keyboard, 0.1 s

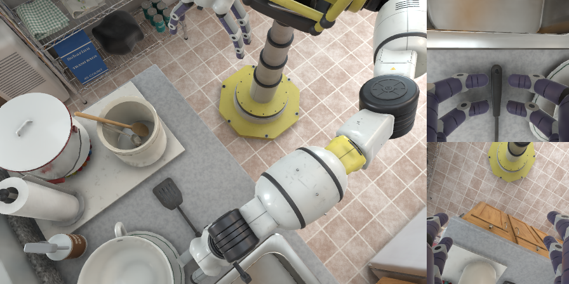R -13 771 628, 0 100 0, 92 0 -40, 202, tips 29 -117 235, 29 116 235, -29 116 235, -29 -116 235. L -13 980 -31, -16 98 -13, -77 -21 -60, 34, tips 29 30 210, 29 -30 211, -29 -29 211, -29 30 211. Camera 999, 0 95 32, 100 0 0

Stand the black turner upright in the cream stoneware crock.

L> f3
